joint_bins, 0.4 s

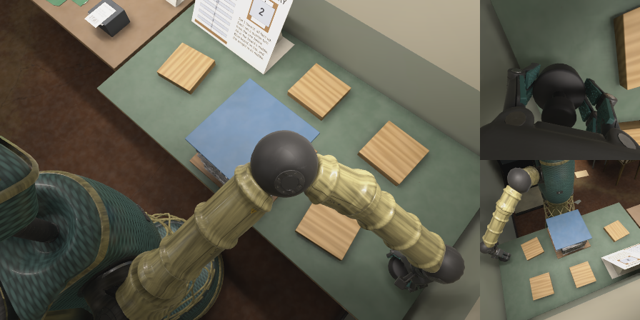R joints 127 -1 -45 96 -133 52 136, 702 -582 96, 0 0 -100, 34 94 0, 78. Torso joints 617. Base. Camera 351 -376 1160, 17 32 -93, 79 -61 -7

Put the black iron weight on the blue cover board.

129 128 128 129 128 128 127 136 128 128 128 128
